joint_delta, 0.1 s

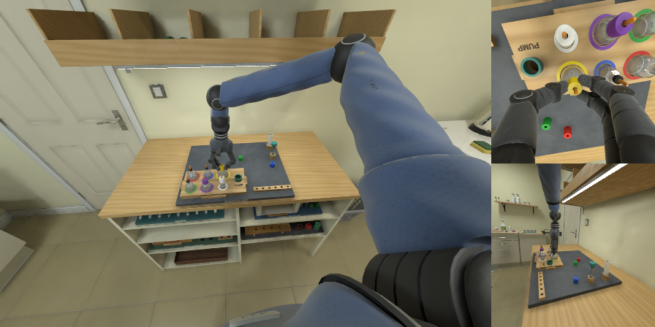R joints 107 32 -115 104 -68 11 98, 767 -137 100, 1 6 -100, 46 88 6, 13, tips 0 -19 175, 15 17 177, -15 16 177. Torso joints 711. Base. Head -20 41. Camera 137 -34 674, 70 -26 -66, -34 -94 0

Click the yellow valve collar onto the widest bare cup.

R499500499501501499498487t500517492i500487495m500486495 B500500500
